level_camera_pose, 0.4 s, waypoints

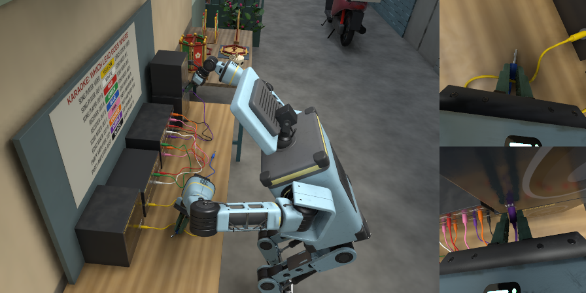R -146 917 1736, -62 78 5, 9 0 100, 16. L -122 1136 929, -38 79 -48, -78 0 62, 13. Base. Camera 1934, 2 60 80, 100 -4 0
R464729684438578505509500600016 L470784482462579452422500562013 B500500500

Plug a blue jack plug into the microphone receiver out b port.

R464729684438578506509500600026 L470783481462579451422501562000
